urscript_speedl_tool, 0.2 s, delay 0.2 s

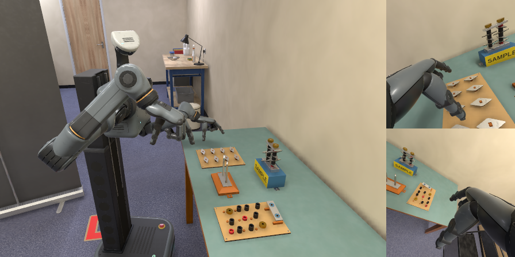R -63 335 661, 0 100 0, 100 0 -9, 71, tips 17 -13 122, 29 105 124, 6 44 75, -13 41 67. L 112 611 1285, 31 93 -17, -91 24 -33, 71, tips 17 13 122, 29 -105 123, 6 -44 75, -13 -40 67. Base. Camera 754, 0 40 91, 100 0 0

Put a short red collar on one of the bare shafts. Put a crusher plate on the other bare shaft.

speedl(in_tool([0.000, 0.000, 0.000, 0.00, 0.00, 0.00]), a=5) # right
rq_move(67) # right
set_thumb([0.000, 0.000, 0.000]) # right
set_index([0.000, 0.000, 0.000]) # right
set_middle([0.000, 0.000, 0.000]) # right
set_ring([0.000, 0.000, 0.000]) # right
speedl(in_tool([-0.110, 0.048, 0.010, -0.25, 0.07, -0.66]), a=5) # left
rq_move(67) # left
set_thumb([0.000, 0.000, 0.000]) # left
set_index([0.000, 0.000, 0.000]) # left
set_middle([0.000, 0.000, 0.000]) # left
set_ring([0.000, 0.000, 0.000]) # left
set_base([0.000, 0.000, 0.00])
